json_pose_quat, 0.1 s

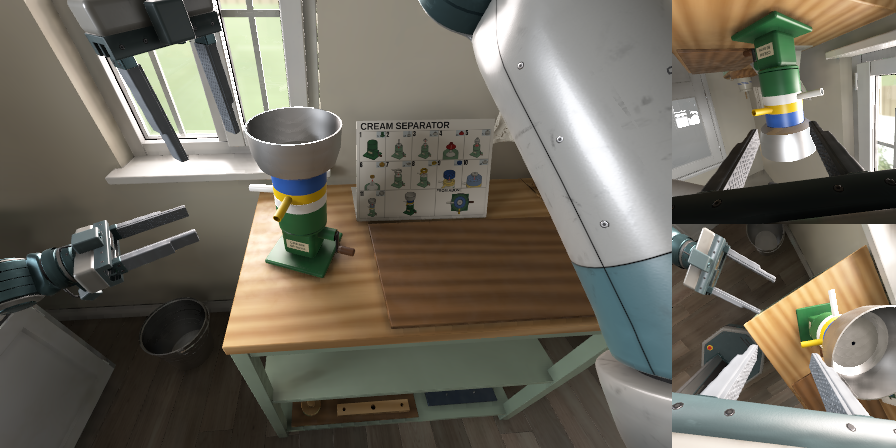R 542 135 406, 7 -7 -100, 72 -69 10, 80. L 570 235 221, 46 -89 0, 89 46 0, 76. Base. Camera 138 -7 579, 74 -9 -67, -12 -99 0
{"right": {"position": [0.542, 0.135, 0.406], "rotation": [0.046, 0.919, 0.391, 0.017], "gripper": 0.080}, "left": {"position": [0.570, 0.235, 0.221], "rotation": [0.602, 0.367, 0.605, -0.369], "gripper": 0.076}, "base": [0.000, 0.000, 0.000]}

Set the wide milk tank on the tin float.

{"done": true}
